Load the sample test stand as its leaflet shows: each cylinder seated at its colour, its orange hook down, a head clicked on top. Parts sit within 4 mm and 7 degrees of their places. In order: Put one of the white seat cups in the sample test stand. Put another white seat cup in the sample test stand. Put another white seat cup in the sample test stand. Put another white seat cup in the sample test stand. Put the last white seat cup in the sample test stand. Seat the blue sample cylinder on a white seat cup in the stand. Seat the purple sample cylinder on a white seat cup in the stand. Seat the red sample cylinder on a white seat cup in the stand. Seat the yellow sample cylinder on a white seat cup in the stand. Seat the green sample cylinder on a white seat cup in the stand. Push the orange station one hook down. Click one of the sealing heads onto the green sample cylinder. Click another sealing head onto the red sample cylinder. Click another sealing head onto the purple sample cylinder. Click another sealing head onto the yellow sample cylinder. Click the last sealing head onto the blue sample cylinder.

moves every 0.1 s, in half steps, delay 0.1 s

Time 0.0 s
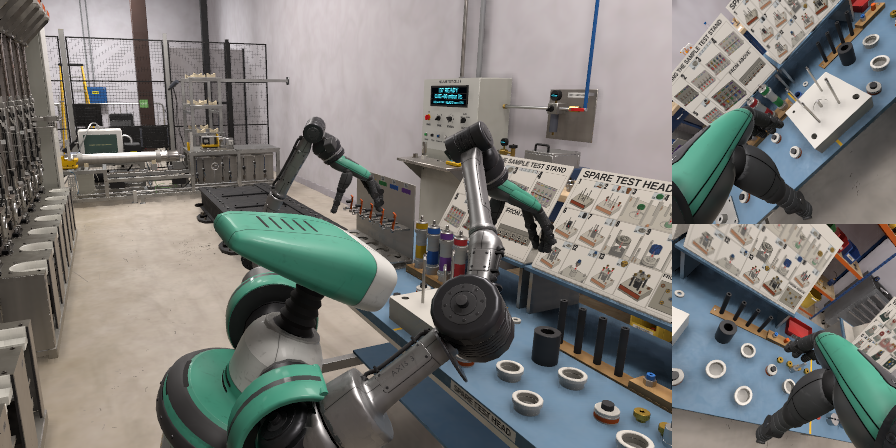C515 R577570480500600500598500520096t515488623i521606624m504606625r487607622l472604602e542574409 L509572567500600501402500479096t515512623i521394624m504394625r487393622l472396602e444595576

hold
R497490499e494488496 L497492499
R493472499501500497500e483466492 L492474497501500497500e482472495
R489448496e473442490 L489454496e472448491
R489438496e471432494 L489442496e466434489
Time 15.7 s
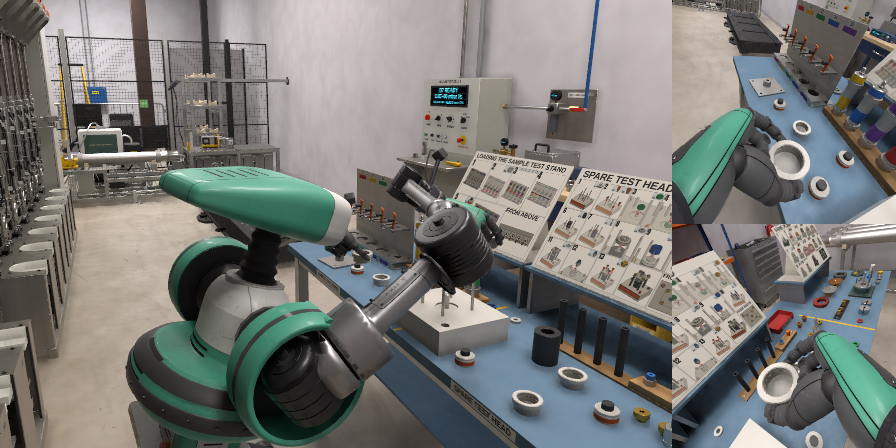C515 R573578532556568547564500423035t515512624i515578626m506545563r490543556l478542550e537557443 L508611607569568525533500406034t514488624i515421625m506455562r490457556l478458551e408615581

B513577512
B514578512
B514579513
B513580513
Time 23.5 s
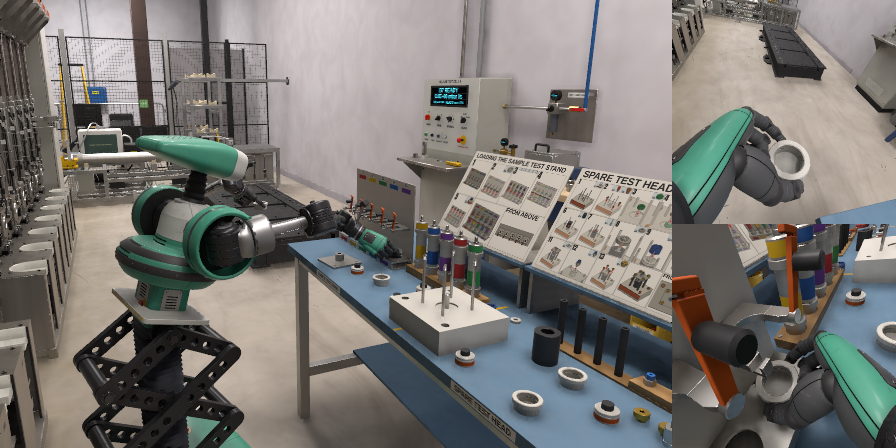C515 R546642691561568541556500417033t516513624i515577625m506545563r490543556l478542550e482590614 L418611761564568536549500413034t515488624i515421625m506455562r490457556l478458551e322615721

R502510499t500499500i500501500
R499506498i500502500
R482494490t499499500
R461478483t499499500i499503500
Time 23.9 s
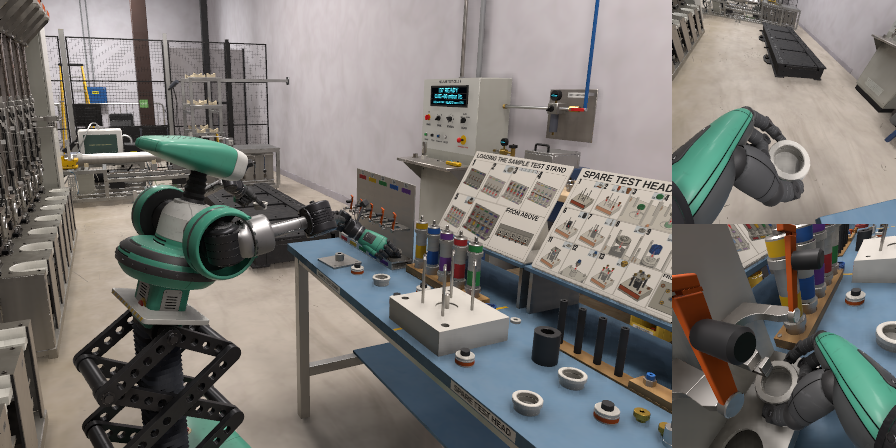C515 R545642691561568541556500417036t517511625i516579625m506545563r490543556l478542550e483590614 L418611761564568536549500413034t515488624i515421625m506455562r490457556l478458551e322615721

R437460467t499495500i499507500m500500502r500499501l500499501
R421448453t499491500i499512500m500499506r500499502l501497503
R436442433500496500500m500500506r500498506l500499504
R463438416500494500500i500506500m500500506r500499504l501499506
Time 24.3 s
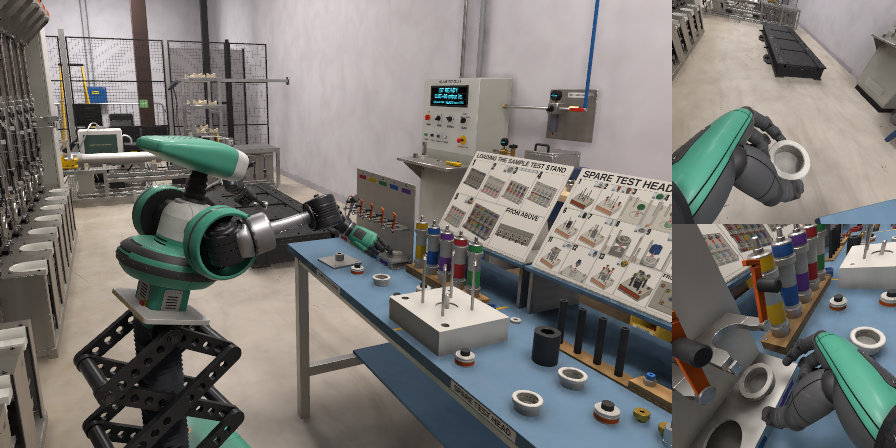C515 R532633682560568541557500418049t515503625i515589625m506544568r490542559l478540553e487580603 L418611761564568536548500413034t515488624i515421625m506455562r490457556l478458551e322615721

R491436403500492500500m500500505r500499507
R504434399500492500500m500499504l501499504
R513434399500492500500r500499503
R519436399500492500500m500500501r500500502
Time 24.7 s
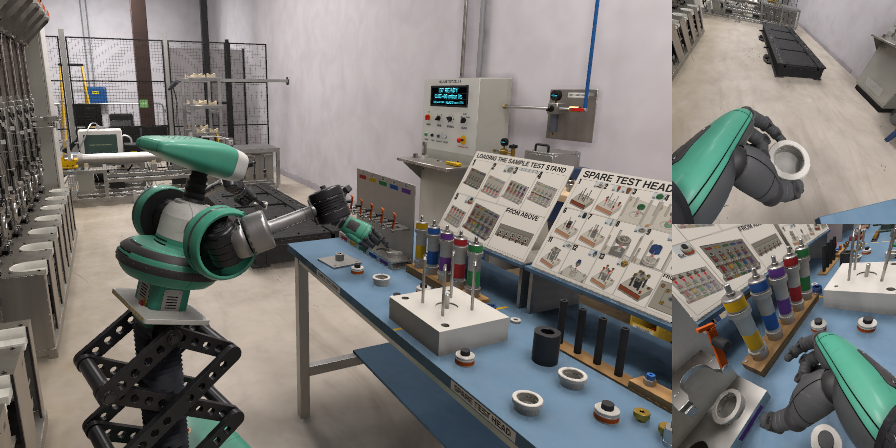C515 R531622665558568545561500421051t515501625i515591625m506543573r490540565l479539558e492572580 L418611761564568536548500413034t515488624i515421625m506455562r490457556l478458551e322615721

R525440396498492501500m500500501r500500501l500500501
R531444395498492501500
R536450397500492500500
R544454399499492498500e478520385
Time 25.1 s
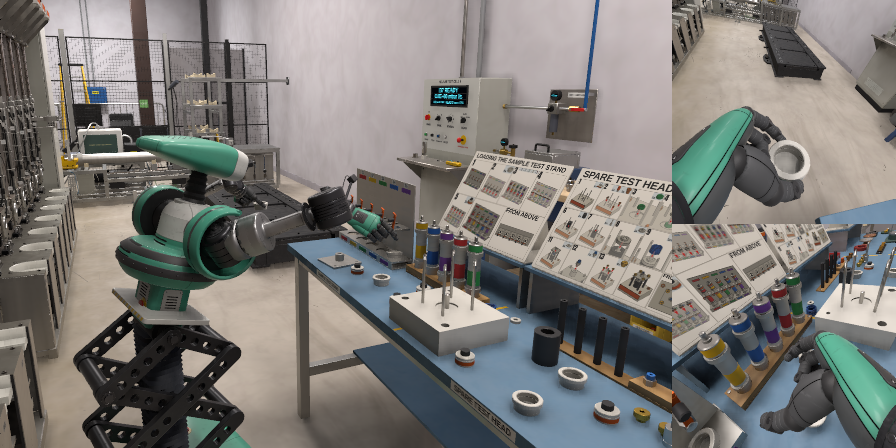C515 R537609643555568549566500425051t515501625i515591625m506543574r490540566l479539559e491572555 L418611761564568536548500413034t515488624i515421625m506455562r490457556l478458551e322615721

R545456398499490498500e471530388
R548456399500490500500
R548460399500492500500
R548458399500492500500
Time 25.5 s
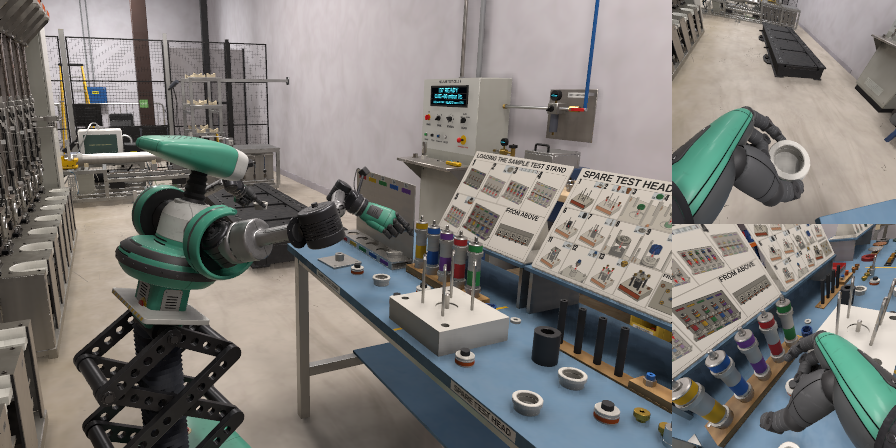C515 R545602625551568552571500429051t515501625i515591625m506543574r490540566l479539560e484580534 L418611761564568536548500413034t515488624i515421625m506455562r490457556l478458551e322615721

R548458399499492498500
R548458399499492498500
R550458398500492500500
R553458401500492500500
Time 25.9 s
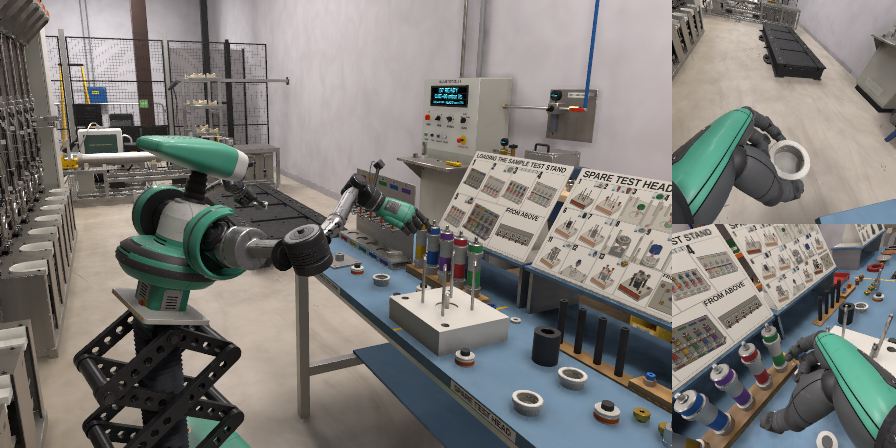C515 R556593603548568555575500434051t515501625i515591625m506543574r490540566l479539560e477590522 L418611761564568536548500413034t515488624i515421625m506455562r490457556l478458551e322615721

R565460415500490500500
R573464438499488498500
R570474475499490498500
R555486505499494498500
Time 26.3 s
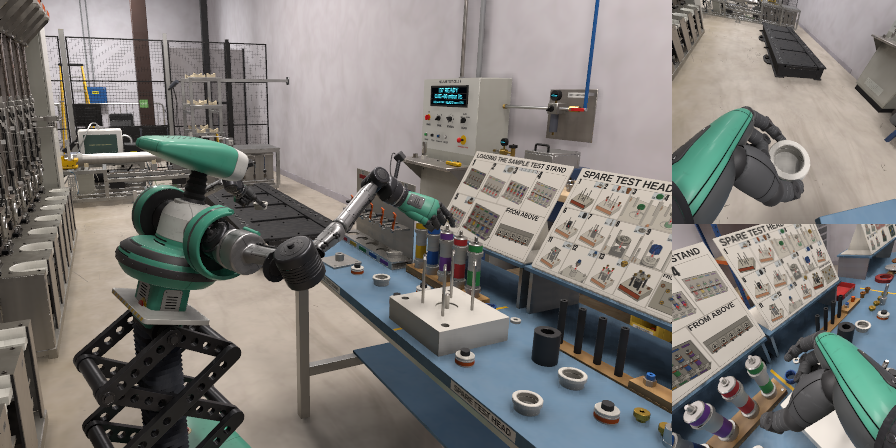C515 R568586590544568558580500440051t515501625i515591625m506543574r490540566l479539560e476591521 L418611761564568536548500413034t515488624i515421625m506455562r490457556l478458551e322615721

R531496514
hold
R499500503
hold
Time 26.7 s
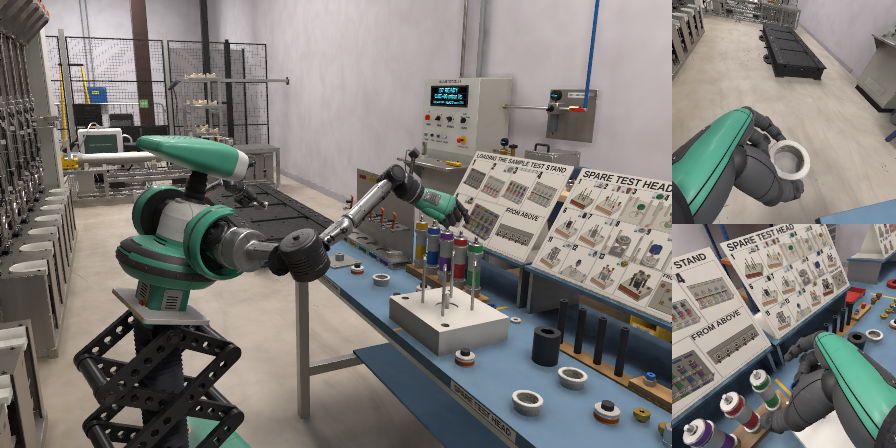C515 R574585592543568559581500441051t515501625i515591625m506543574r490540566l479539560e478589523 L418611761564568536549500413034t515488624i515421625m506455562r490457556l478458551e322615721

hold
hold
hold
R499500503
hold
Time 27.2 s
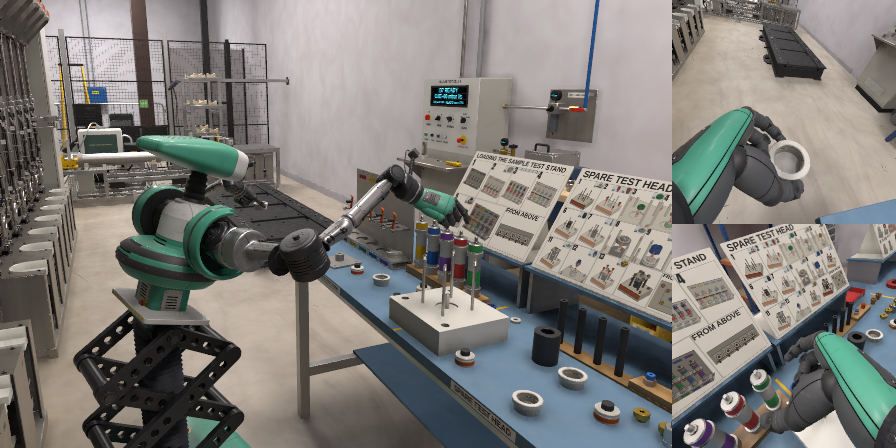C515 R574585592543568559581500441051t515501625i515591625m506543574r490540566l479539560e478589523 L418611761564568536549500413034t515488624i515421625m506455562r490457556l478458551e322615721

hold
hold
B501499499
B504493491
B511480476
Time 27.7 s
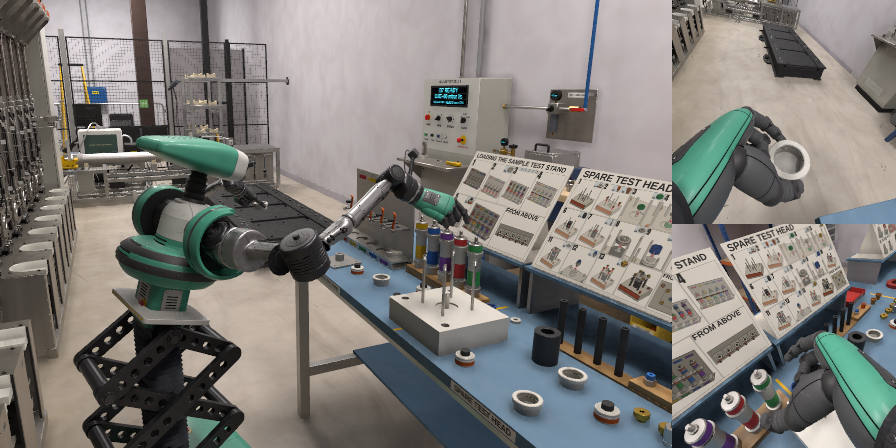C515 R574585589544568558580499440051t515501625i515591625m506543574r490540566l479539560e479589522 L421611760565568535547500412034t515488624i515421625m506455562r490457556l478458551e324615721

B519466459
B525455447
B527449440
B527448440
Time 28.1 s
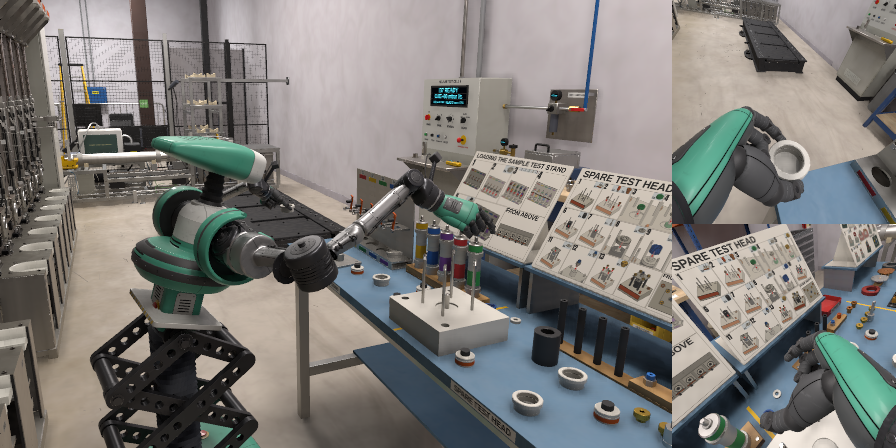C515 R589586556551569552572500430051t515501625i515591625m506543574r490540566l479539560e484589501 L459611745568568526535500407034t515488624i515421625m506455562r490457556l478458551e358615718

B525454446
B520464457
B512478473
hold
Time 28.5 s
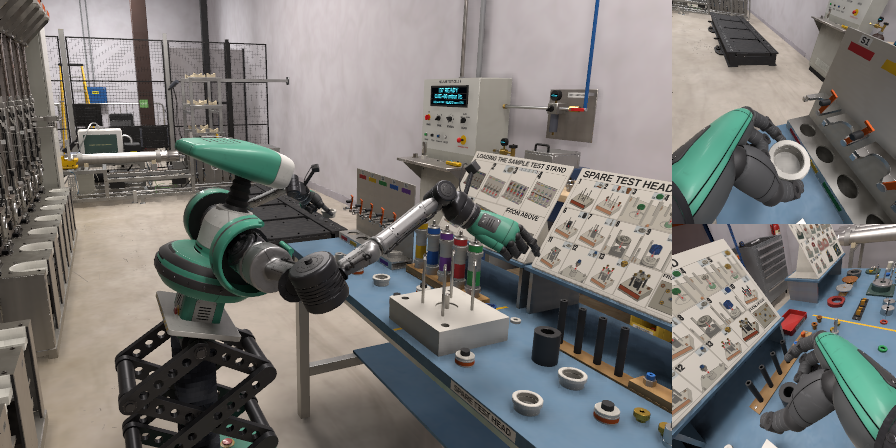C515 R598587521557568546563500422051t515501625i515591625m506543574r490540566l479539560e487589480 L492611725571568518524501403034t515488624i515422625m506455562r490457556l478458551e388615712

hold
hold
hold
hold
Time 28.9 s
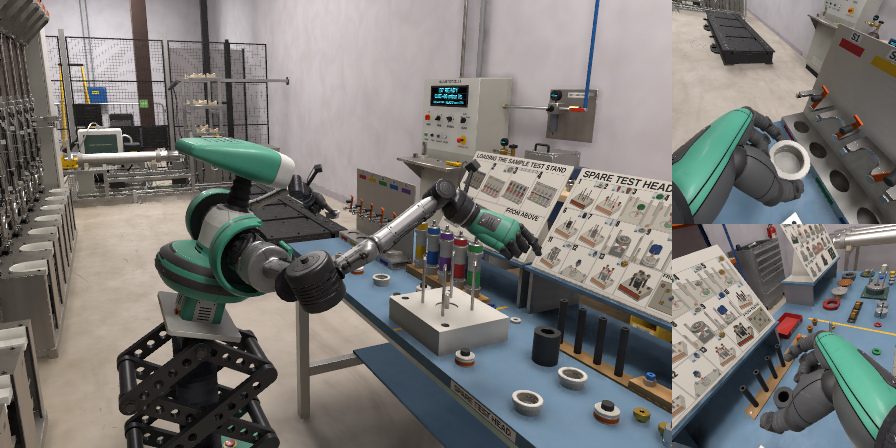C515 R597586522557568545562500422051t515501625i515591625m506543574r490540566l479539560e487589480 L491611725571568518524500403034t515488624i515422625m506455562r490457556l478458551e389615712

R503502497
hold
hold
hold
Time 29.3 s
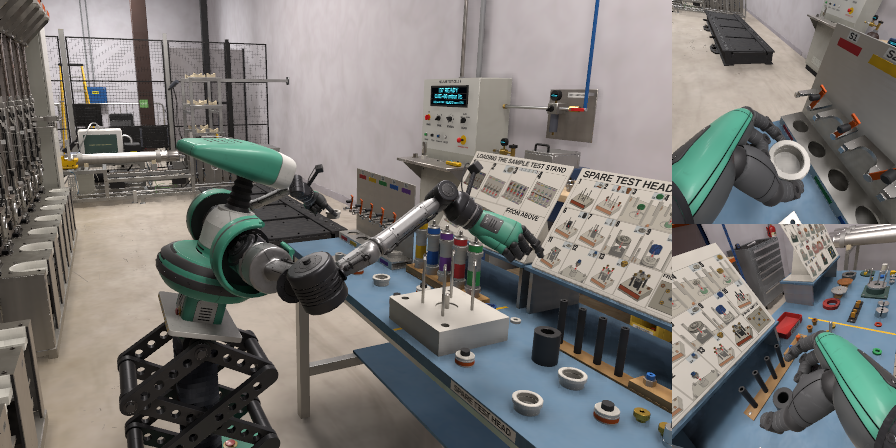C515 R597585522557568545562500422051t515501625i515591625m506543574r490540566l479539560e487589480 L491611725571568518524500403034t515488624i515421625m506455562r490457556l478458551e389615712

hold
L476500496
L456504496
L452518524
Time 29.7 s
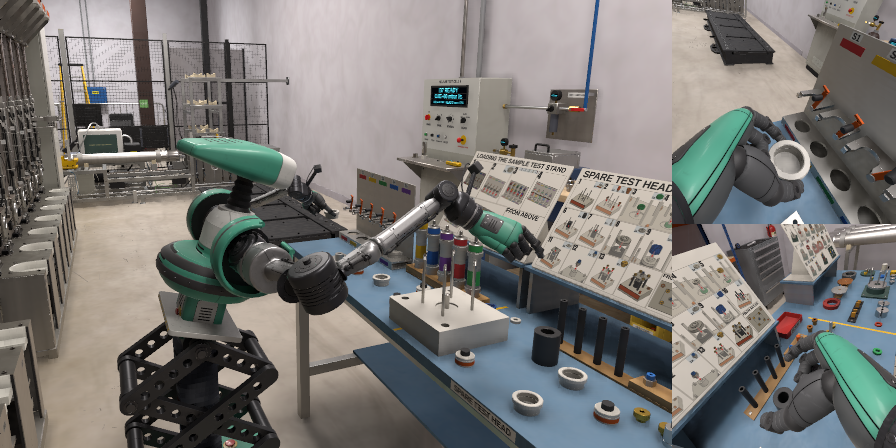C515 R597586522557568545562500422051t515501625i515591625m506543574r490540566l479539560e487589480 L487611725571568518524501403034t515488624i515421625m506455562r490457556l478458551e384614711

L466532564
L488544594e479556472
L511546601500500500500e491520489
L529548597
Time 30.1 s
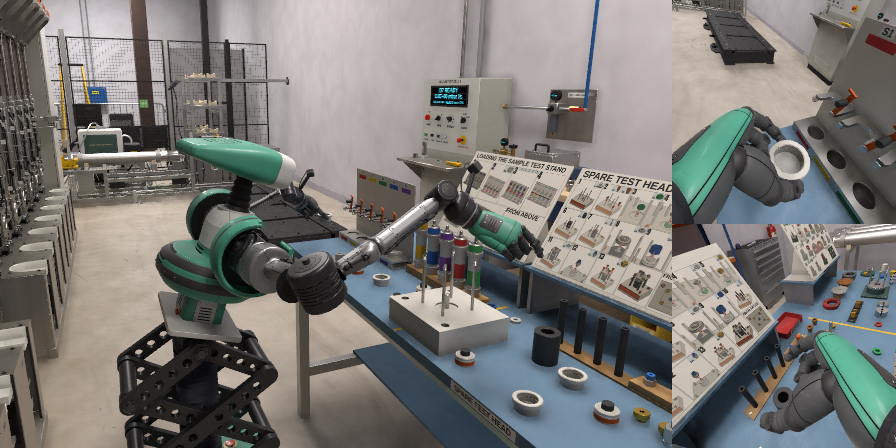C515 R597586522557568545562500422051t515501625i515591625m506543574r490540566l479539560e487589480 L485620743571568517523500403034t515488624i515422625m506455562r490457556l478458551e379624706

L537554591
L543554584500500500500
L545554578
L538546564
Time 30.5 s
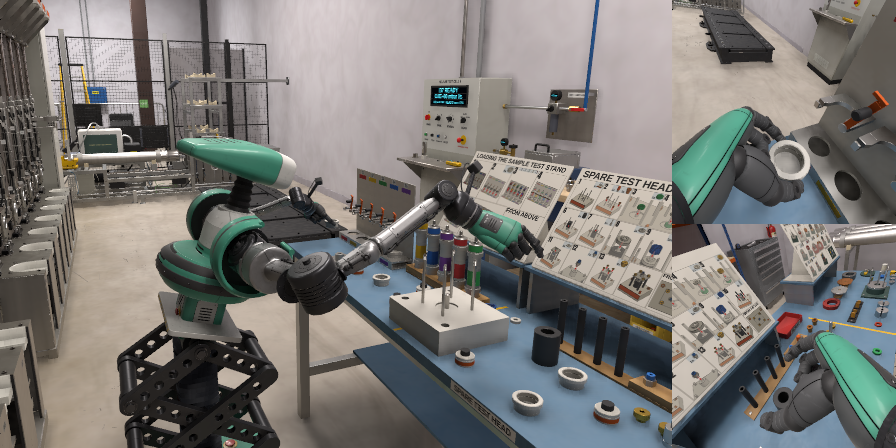C515 R597585522557568545562500422051t515501625i515591625m506543574r490540566l479539560e487589480 L492630757571569516522500403034t515488624i515422625m506455562r490457556l478458551e383622709

L529534544
L516518521
L506504508
hold
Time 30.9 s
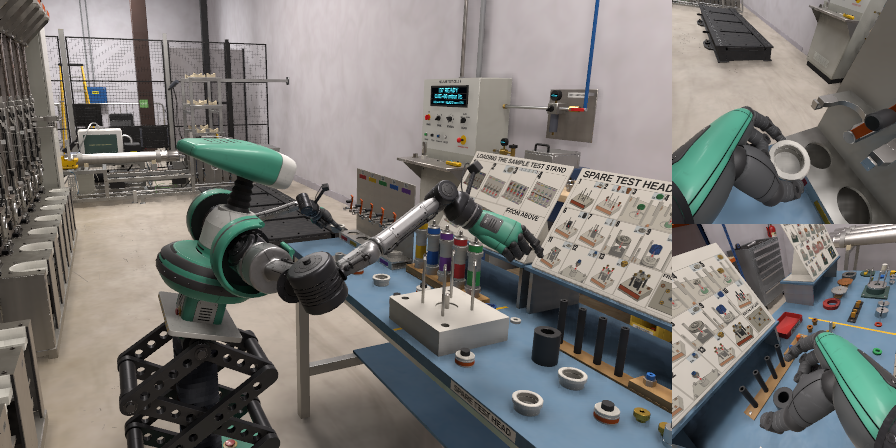C515 R597585522557568545562500422051t515501625i515591625m506543574r490540566l479539560e487589480 L496635764571568516523500403034t515488624i515422625m506455562r490457556l478458551e387623709

hold
hold
L517506508503500492500
L534510517507500486500
L553516524508500483500
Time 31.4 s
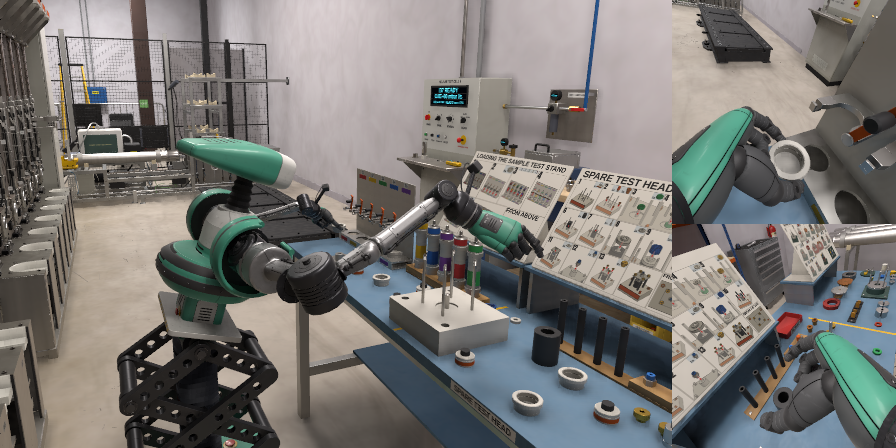C515 R597585522557568545562500422051t515501625i515591625m506543574r490540566l479539560e487589480 L500636766575564518523501403034t515488624i515422625m506455562r490457556l478458551e390626709

L562512529506500484500
L559508523506500489500
L548502518504500494500
L528502509
